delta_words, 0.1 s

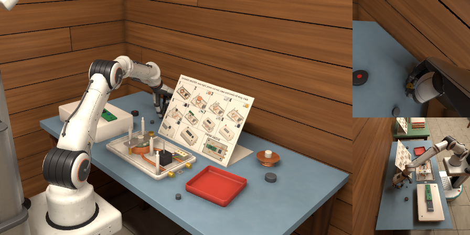R -58 758 1742, -1 100 0, 59 1 81, 15, tips 21 50 176, 34 84 178, 8 88 178, -14 62 79, -31 60 72. Base. Camera 787, 1 41 91, 100 -2 0

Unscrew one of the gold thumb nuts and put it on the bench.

R right 1 down 4 close 15t500510497i499495498m500494498r500500500l500500500 B500500500
